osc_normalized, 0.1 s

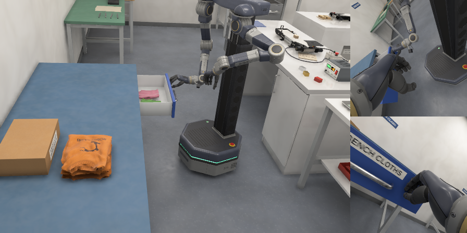R 355 -121 705, 73 -26 -63, 60 -21 78, 2, tips 15 38 125, 21 56 125, 4 54 124, -13 57 122, -27 58 110. L 243 227 852, -1 -4 -100, 12 99 -4, 44, tips 15 -17 124, 21 -76 125, 4 -76 126, -13 -77 122, -27 -79 109. Base. Camera 1381 1735 1727, -43 -74 -52, -88 46 7

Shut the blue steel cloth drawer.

[0.040, -0.013, -0.001, 0.000, 0.000, 0.000, 0.91, 0.000, 0.000, 0.000, 0.000, 0.000, 0.000, 0.000, 0.000, 0.000, 0.000, 0.000, 0.000, 0.000, 0.000, 0.000, 0.000, 0.000, 0.000, 0.000, 0.000, 0.000, 0.08, 0.000, 0.000, 0.000, 0.000, 0.000, 0.000, 0.000, 0.000, 0.000, 0.000, 0.000, 0.000, 0.000, 0.000, 0.000, 0.000, 0.000, 0.000]
